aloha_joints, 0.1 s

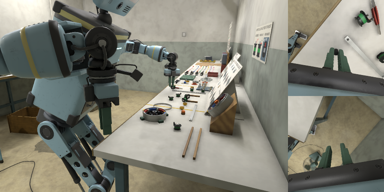R joints 127 109 -92 136 94 -98 -6, 267 -464 169, 1 0 -100, 54 -84 0, 24. L joints 102 85 -89 97 -93 77 -59, 419 546 56, 0 0 -100, 94 33 0, 12. Torso joints 414. Base. Camera 433 -896 385, -15 95 -28, 99 15 0
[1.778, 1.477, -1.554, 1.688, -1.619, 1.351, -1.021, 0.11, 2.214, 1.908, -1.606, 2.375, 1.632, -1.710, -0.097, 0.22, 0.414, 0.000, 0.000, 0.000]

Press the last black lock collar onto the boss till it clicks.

[1.808, 1.491, -1.510, 1.803, -1.622, 1.427, -0.910, 0.00, 2.214, 1.908, -1.606, 2.375, 1.632, -1.709, -0.098, 0.22, 0.414, 0.000, 0.000, 0.000]
